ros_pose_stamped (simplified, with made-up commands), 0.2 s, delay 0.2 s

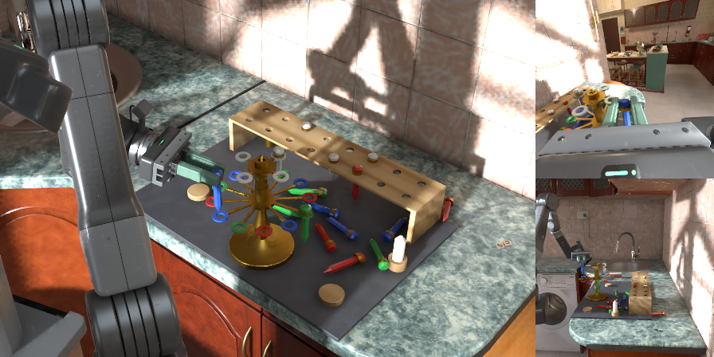R 388 27 227, 3 -99 -17, -100 -3 0, 20. Base. Camera -538 -454 996, 74 30 -60, 38 -92 0
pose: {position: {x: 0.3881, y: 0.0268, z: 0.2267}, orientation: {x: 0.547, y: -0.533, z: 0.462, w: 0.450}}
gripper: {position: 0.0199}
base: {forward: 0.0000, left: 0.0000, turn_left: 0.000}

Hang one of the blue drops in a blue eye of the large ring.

pose: {position: {x: 0.3883, y: 0.0240, z: 0.1876}, orientation: {x: 0.546, y: -0.540, z: 0.460, w: 0.446}}
gripper: {position: 0.0001}
